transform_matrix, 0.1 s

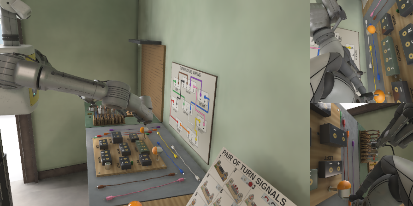R 696 161 161, 56 37 -74, -54 84 0, 0, tips 17 39 134, 18 61 136, 7 48 68, -11 47 60. L 578 224 197, 50 37 -78, -59 80 0, 1, tips 17 -38 134, 17 -62 135, 7 -49 68, -11 -47 60. Base. Camera 337 -1220 680, 28 92 -27, 96 -28 3
right matrix: -0.623 -0.544 0.562 0.696 -0.401 0.839 0.367 0.161 -0.671 0.004 -0.741 0.161; gripper: 0.000; thumb: 0.017 0.039 0.134; index: 0.018 0.061 0.136; middle: 0.007 0.048 0.068; ring: -0.011 0.047 0.060
left matrix: -0.628 -0.594 0.503 0.578 -0.465 0.804 0.370 0.224 -0.624 -0.001 -0.781 0.197; gripper: 0.001; thumb: 0.017 -0.038 0.134; index: 0.017 -0.062 0.135; middle: 0.007 -0.049 0.068; ring: -0.011 -0.047 0.060
base: 0.000 0.000 0.000

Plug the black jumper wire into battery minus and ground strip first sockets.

right matrix: -0.637 -0.514 0.574 0.692 -0.380 0.858 0.347 0.149 -0.670 0.003 -0.742 0.140; thumb: 0.019 0.059 0.127; index: 0.021 0.040 0.127; ring: -0.011 0.047 0.061
left matrix: -0.617 -0.566 0.547 0.566 -0.423 0.825 0.376 0.220 -0.663 0.000 -0.748 0.158; gripper: 0.000; thumb: 0.017 -0.045 0.132; index: 0.018 -0.055 0.132; middle: 0.007 -0.048 0.068; ring: -0.011 -0.046 0.060
